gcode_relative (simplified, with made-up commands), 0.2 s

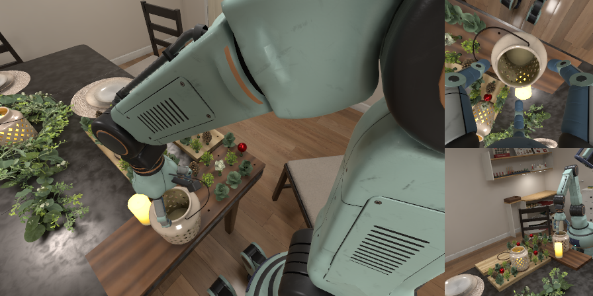R 296 107 215, 2 -3 -100, 3 100 -3, 107, tips 0 -62 147, 53 31 146, -53 31 146. Base. Head -42 50. Camera 34 158 676, 48 -43 -76, -67 -74 0

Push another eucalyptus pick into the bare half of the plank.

G91 G1 X7.2 Y11.2 Z22.4 A-0.8 B-1.1 C-7.9 S82.1
M100 (thumb) 0.0 10.1 0.0
M100 (index) -8.5 -4.8 0.0
M100 (middle) 9.0 -4.7 0.0
